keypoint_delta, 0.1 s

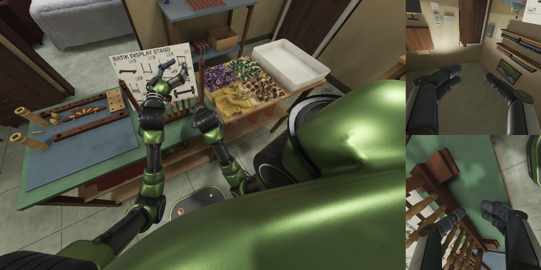R -45 606 427, -25 92 31, 4 32 -95, 28, tips 0 -23 145, 12 22 147, -12 22 147. L -95 328 487, 59 -28 75, -78 3 62, 44, tips 0 31 145, 12 -30 146, -12 -30 146. Base. Head -26 61. Camera 673, 0 88 48, 100 0 0

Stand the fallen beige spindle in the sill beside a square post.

R500500500500499504500502496t500500500i500500500m500500500 L502528515477511512474462511t500500500i500500500m500500500 B500500500 E500500
